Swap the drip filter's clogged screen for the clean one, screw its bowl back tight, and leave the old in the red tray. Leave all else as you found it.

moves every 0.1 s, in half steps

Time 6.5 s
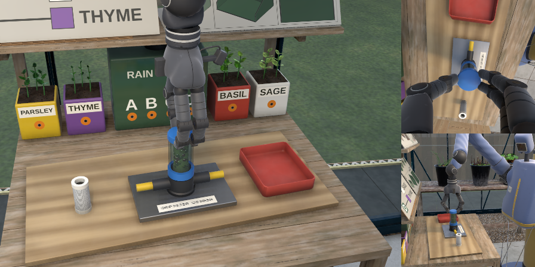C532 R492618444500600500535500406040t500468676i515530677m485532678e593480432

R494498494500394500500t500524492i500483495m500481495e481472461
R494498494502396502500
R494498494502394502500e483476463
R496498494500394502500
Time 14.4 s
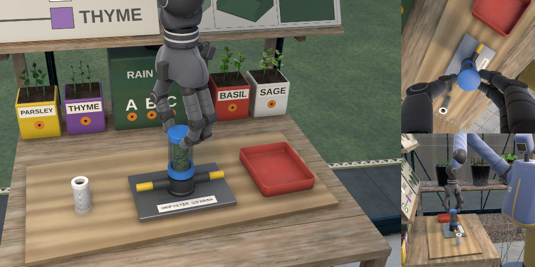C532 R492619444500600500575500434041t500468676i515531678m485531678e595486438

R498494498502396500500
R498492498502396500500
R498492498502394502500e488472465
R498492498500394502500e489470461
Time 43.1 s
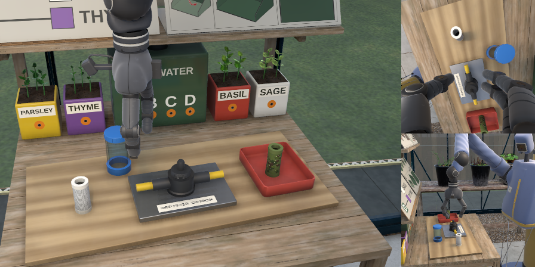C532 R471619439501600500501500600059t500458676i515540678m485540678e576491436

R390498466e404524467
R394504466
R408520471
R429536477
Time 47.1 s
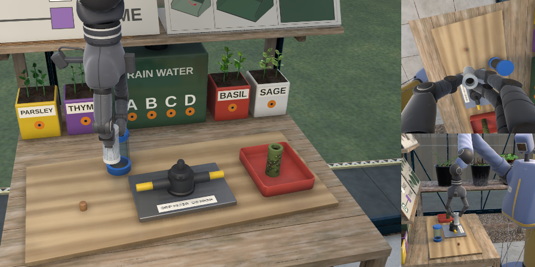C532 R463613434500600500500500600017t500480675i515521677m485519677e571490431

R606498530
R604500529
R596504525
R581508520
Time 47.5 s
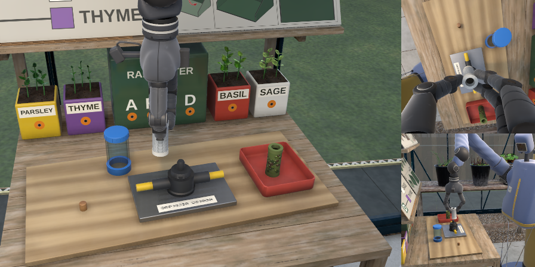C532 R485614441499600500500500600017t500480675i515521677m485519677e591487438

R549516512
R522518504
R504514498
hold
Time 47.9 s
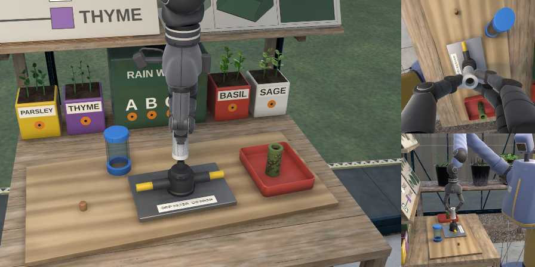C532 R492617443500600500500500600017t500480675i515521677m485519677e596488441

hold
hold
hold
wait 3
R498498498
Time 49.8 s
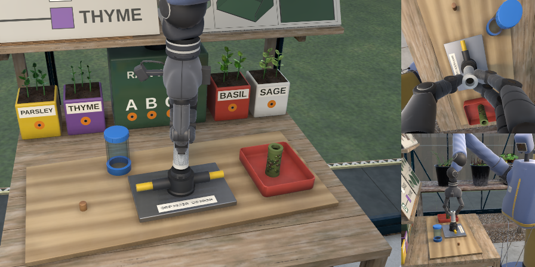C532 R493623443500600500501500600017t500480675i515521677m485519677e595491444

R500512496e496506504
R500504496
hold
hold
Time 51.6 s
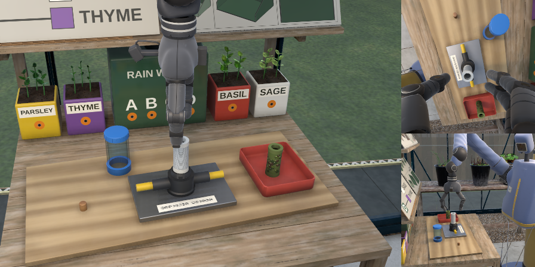C532 R491614444500600500500500600077t500449676i515549678m485549678e594486439

R408492550
R406500552502504500500
R408502552502504500500
R412504550
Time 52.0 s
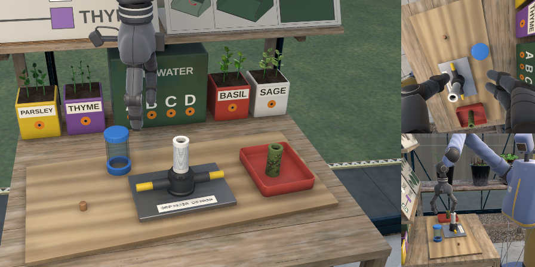C532 R469612456501600499503501600079t500448676i515550678m485550678e576491436

R425520541502502502500
R444536530
R469538516
R488528505
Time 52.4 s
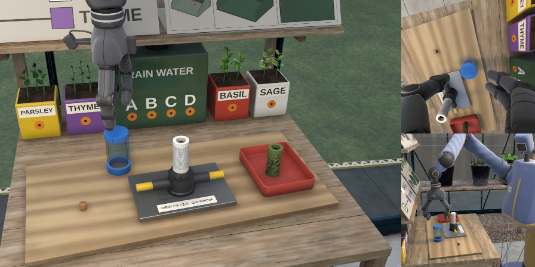C532 R457619463501600499504501600079t500448676i515550678m485550678e563499435

R500512500
hold
hold
hold
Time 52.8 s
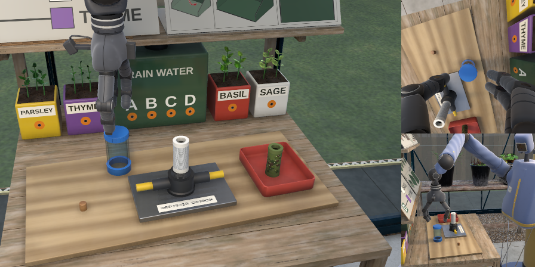C532 R457620464500600500504500600079t500448676i515550678m485550678e563500436

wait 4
R500498498
hold
hold
R500510496t500509500i500492500m500492500
R500522496t500512500i500488500m500488500
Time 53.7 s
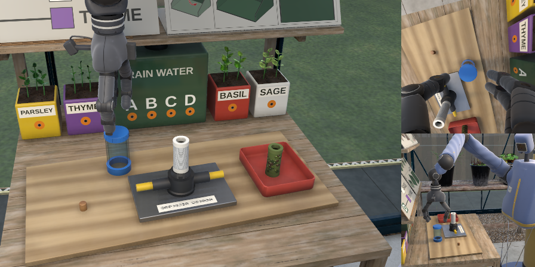C532 R457621464500600500504500600078t500449676i515550678m485550678e563500436

R500538496t500512500i500488500m500488500
R500548496t500512500i500488500m500488500
R498544496t500512500i500488500m500488500
R498528498t500503500i500498500m500498500
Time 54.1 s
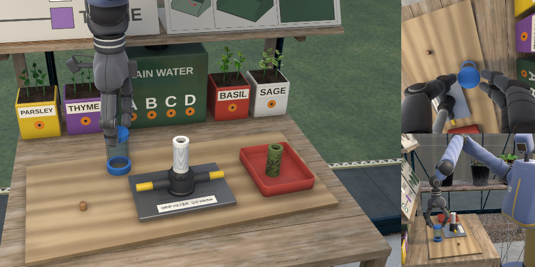C532 R457630463500600500504500600049t500464677i515536678m485536678e562505439

R500512498t500510497i500493498m500493498
Rt500519494i500487497m500487497
Rt500524492i500482495m500481495
hold
Rt500524492i500482495m500481495
hold
R500496498
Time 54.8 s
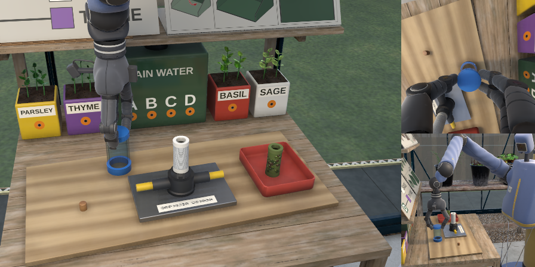C532 R457632463500600500504500600041t500468676i515531677m485532677e561506440

R500486498
R500470498
R500442498
R500416496
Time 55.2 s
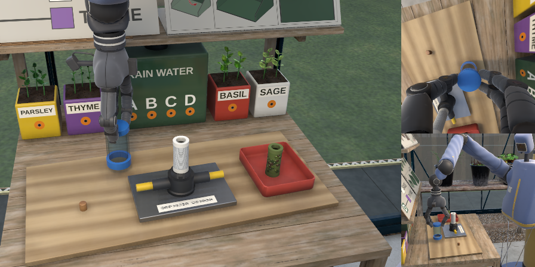C532 R457626463500600500504500600041t500468676i515531677m485532677e563503438

R500398496
R504390494
R521392485500496498500
R540402473500490498500
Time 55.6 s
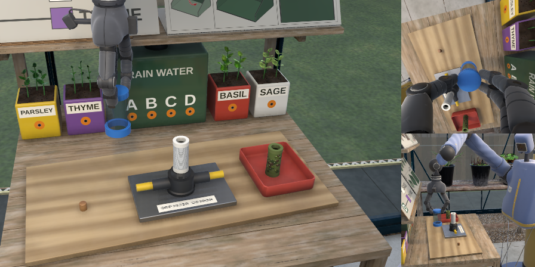C532 R459605462500600500503500600041t500468676i515531677m485532677e567491430

R563424460500484500500
R582448452500480500500
R594474445498478498500
R596492443498476498500
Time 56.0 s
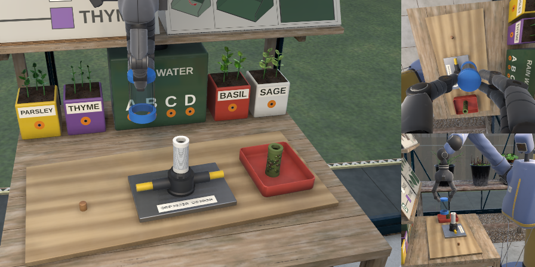C532 R475593453499600501489499599041t500468676i515531677m485532677e585479427

R588502446498478498500
R575506453498482498500
R548514467498488498500
R523520482
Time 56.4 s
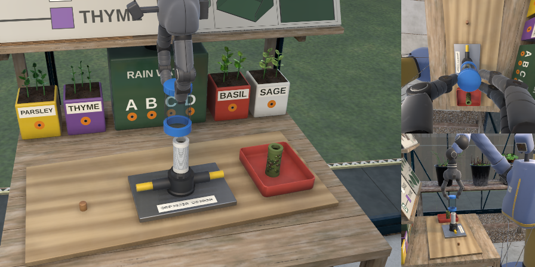C532 R491594444500600501476499597041t500468676i515531677m485532677e600475428

R505514492498498500500
hold
hold
R500498496500500498500
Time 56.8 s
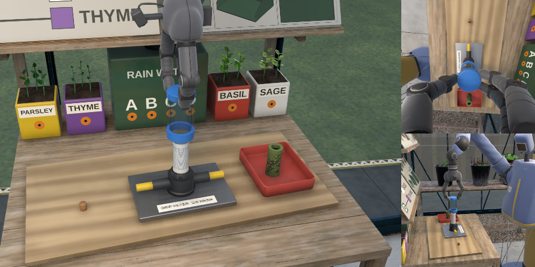C532 R492597443499600500475500597041t500468676i515531677m485532677e601475429

R500498498
hold
hold
hold
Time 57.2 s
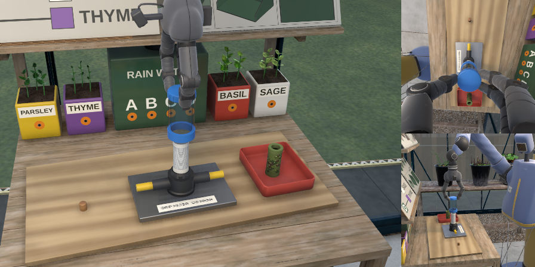C532 R492597443500600500475500597041t500468676i515531677m485532677e600475429

R500508498
R502520498
R502540498
R500554498
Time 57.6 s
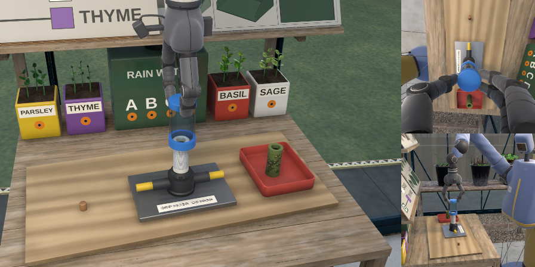C532 R493603443500600500475500597041t500468676i515531677m485532677e599477431

R498562498
R498560498
R498546498
R500532496
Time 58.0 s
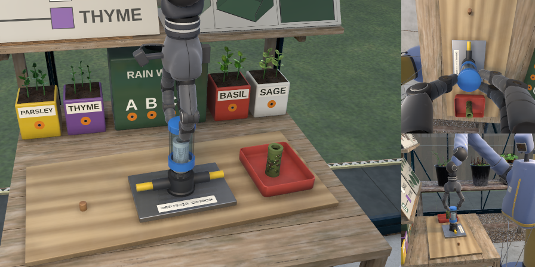C532 R492615444500600499475501597041t500468676i515531677m485532677e596483437

R500518496
R500512498
hold
hold
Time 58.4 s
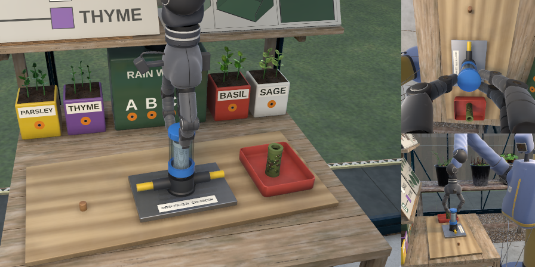C532 R492617443500600500475500597041t500468676i515531677m485532677e596485438

R500498498
hold
hold
R500498498500516500500e500504502
R500498498500536500500
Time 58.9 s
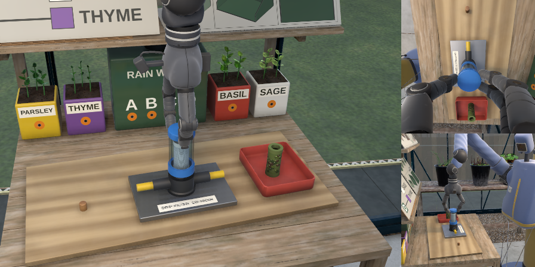C532 R492617443500600500483500598041t500468676i515531677m485532677e596485438

R500498498500566500500
R498498500500590500500
R498498500500602500500
R498498498498606500500e504534532
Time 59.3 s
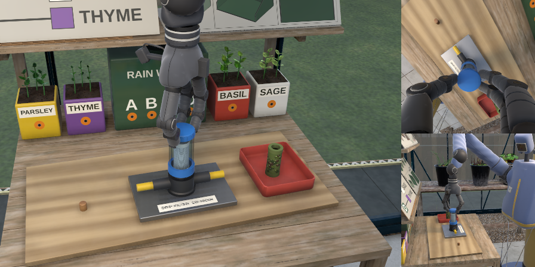C532 R492618444500600500546500589041t500468676i515531677m485532677e597491444

R498498498498604500500
R498498498500602500500
R498498498500602500500
R498498498500602500500e500532524
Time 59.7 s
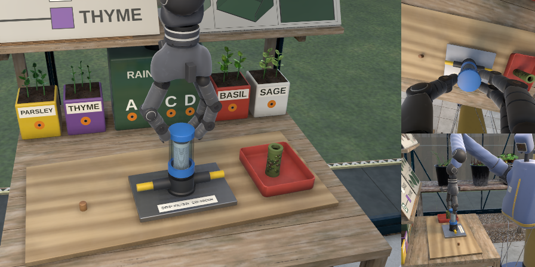C532 R492618444500600500595500532041t500468676i515531677m485532677e598497450

R498498498498598500500
R500498498498598500500
R500498498500598500500e500530522
R498498496500598500500
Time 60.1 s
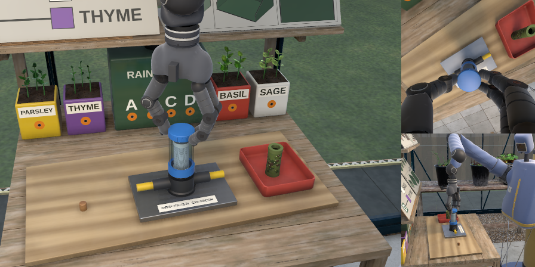C532 R492618444500600500592500461041t500468676i515531677m485532677e598503454

R498498496500598500500
R498498496500598500500e501530518
R498498496500598500500
R498498496500598500500e501528518
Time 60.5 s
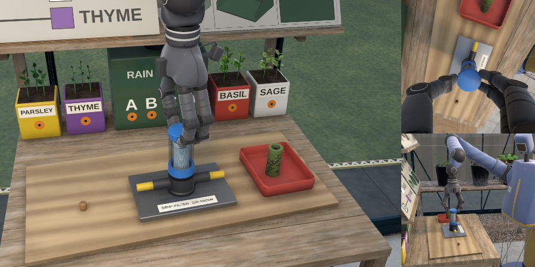C532 R492618444500600500551500414041t500468676i515531677m485532677e599509458

R498498496498600500500
R498498496498598500500e499526516
R498498496500598500500
R498498496500598500500e499524512
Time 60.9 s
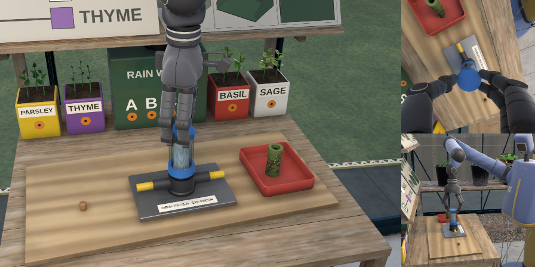C532 R493618444500600500480500402041t500468676i515531677m485532677e599514461

R498498496500594500500e500496498
R498498496500592500500e500490494
R498498496500592500500
R498498496498590500500e501522512
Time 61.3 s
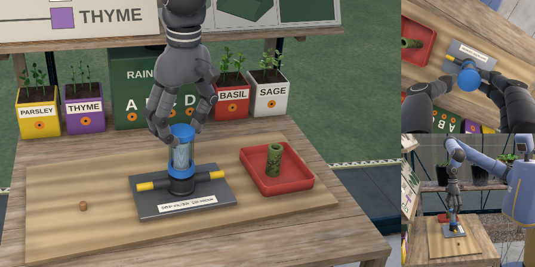C532 R493618444500600500417500444041t500468676i515531677m485532678e599514461

R498498496498590500500e500494498
R498498496500594500500e501486492
R498498496500596500500
R498498496500596500500e501522512
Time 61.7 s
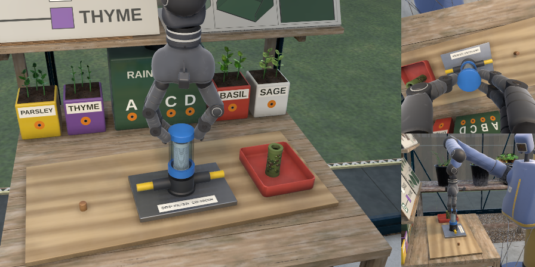C532 R493618444500600500401500511041t500468676i515531677m485532678e599514461

R498500496500592500500e500502502
R498498496500582500500e501478488
R498498496500564500500e502462478
R498498498500544500500e502458476
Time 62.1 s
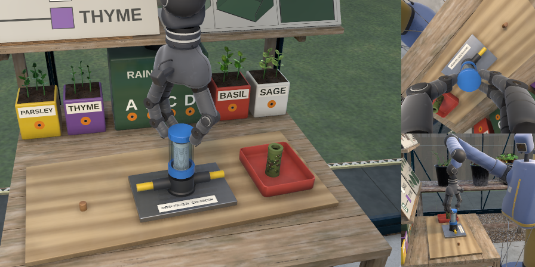C532 R493618443500600500421500561041t500468676i515531677m485532678e599510459

R498498498500522500500
hold
hold
R500498498500498502500t500516495i500488497m500486496
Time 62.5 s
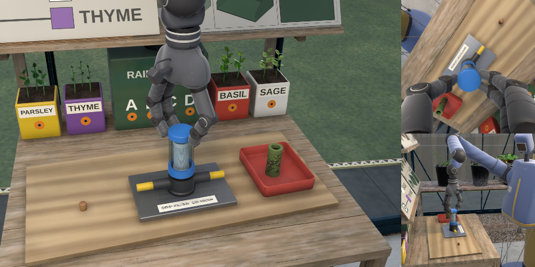C532 R493618443500600500424500565041t500468676i515531677m485532678e599507457

R500498498500496500500t500505499i500496499m500496499e502498498
R498498498500492500500t500499500i500501500m500501500
R498498498500488500500t500498500i500502500m500502500
R500500498500478500500t500497500i500503500m500503500
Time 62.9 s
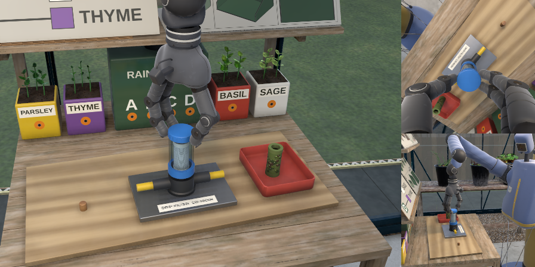C532 R493618443500600500420500560045t500465676i515533678m485534678e599506456

R500500498500464500500t500496500i500504500m500504500
R498498498502438500500t500495500i500504500m500505500e499484490
R498496500502414500500m500503500
R498496500500402500500i500502500e497474482
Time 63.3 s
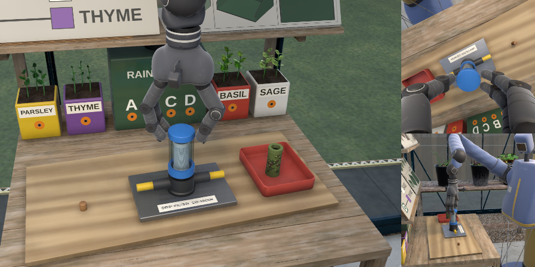C532 R493618444500600500401500513054t500461676i515537678m485538678e599503454

R500498500500400500500
R498498500502398500500e495474480
R498498500502398500500
R498496498500398500500e494472475
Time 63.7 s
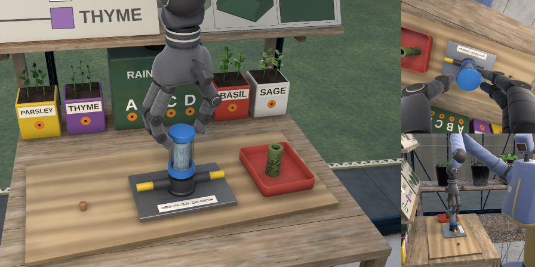C532 R492618444500600500419500441055t500460676i515538678m485538678e598497449

R498496498500400500500
R498496498502400500500e494472475
R498498498502400500500
R498498498500398500500e492472473
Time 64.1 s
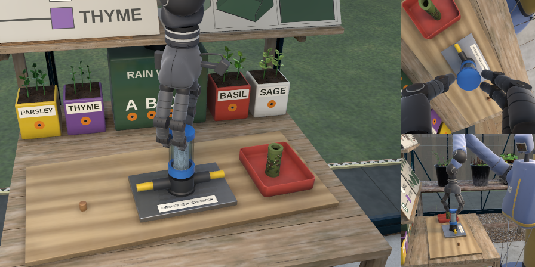C532 R492618444500600500480500402055t500460676i515538678m485538678e596490443

R498498498500398500500
R498496498500400500500e490472469
R498498496500400500500
R498498496502398502500e488472469
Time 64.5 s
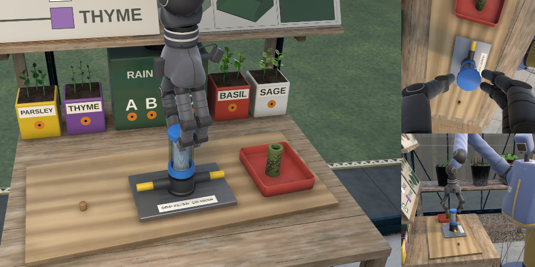C532 R492618444501600500552499415055t500460676i515538678m485538678e594484436

R498496498502398502500
R498496498500396500500
R496498498500396500500e482476465
R498498498502396500500
